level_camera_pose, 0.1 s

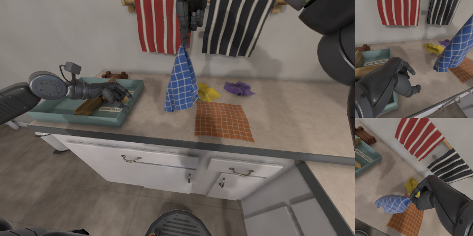R 20 85 423, 0 100 0, 5 0 100, 0, tips 9 45 121, 17 51 123, 7 45 63, -10 43 56, -22 42 51. L -202 290 390, 65 76 -3, -15 8 -99, 20, tips 15 -22 124, 15 -71 125, 6 -44 75, -10 -40 66, -21 -39 60. Base. Head 8 42. Camera 428, 0 69 72, 100 0 0
R505521356500600500505500600000t500500500i500500500m500500500r500500500l500500500 L450572348565576497485508401020t500500500i500500500m500500500r500500500l500500500 B500500500 E500500

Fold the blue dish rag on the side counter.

R507518355t511533479i507468479m500500501l501499501 L451570349574567493486505401023t500503500i500497500
